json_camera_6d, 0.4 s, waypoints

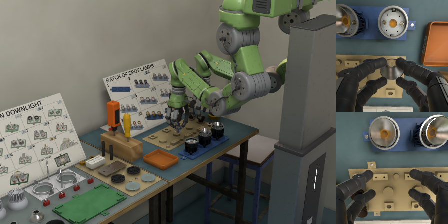R 159 5 2228, 0 92 39, -66 29 -69, 58, tips 18 -37 147, 18 37 146, -18 37 147, -18 -37 147. L 43 54 2103, -2 91 40, -66 29 -69, 13, tips 19 13 146, 18 -16 146, -18 -15 147, -18 15 147. Base. Camera 995, 0 -92 -39
{"right": {"position": [0.159, 0.005, 2.228], "rotation": [0.748, 0.263, -0.610, -0.664, 0.290, -0.689], "gripper": 0.058, "thumb": [0.018, -0.037, 0.147], "index": [0.018, 0.037, 0.146], "middle": [-0.018, 0.037, 0.147], "ring": [-0.018, -0.037, 0.147]}, "left": {"position": [0.043, 0.054, 2.103], "rotation": [0.749, 0.279, -0.601, -0.663, 0.292, -0.689], "gripper": 0.013, "thumb": [0.019, 0.013, 0.146], "index": [0.018, -0.016, 0.146], "middle": [-0.018, -0.015, 0.147], "ring": [-0.018, 0.015, 0.147]}, "base": [0.000, 0.000, 0.000]}

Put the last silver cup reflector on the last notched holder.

{"right": {"position": [0.159, 0.005, 2.228], "rotation": [0.748, 0.264, -0.609, -0.664, 0.291, -0.689], "gripper": 0.058, "thumb": [0.019, -0.038, 0.146], "index": [0.018, 0.038, 0.146], "middle": [-0.018, 0.038, 0.146], "ring": [-0.018, -0.037, 0.147]}, "left": {"position": [0.101, 0.075, 2.056], "rotation": [0.749, 0.265, -0.608, -0.663, 0.291, -0.690], "gripper": 0.000, "thumb": [0.018, 0.009, 0.145], "index": [0.018, -0.008, 0.143], "middle": [-0.018, -0.007, 0.144], "ring": [-0.018, 0.005, 0.144]}, "base": [0.000, 0.000, 0.000]}
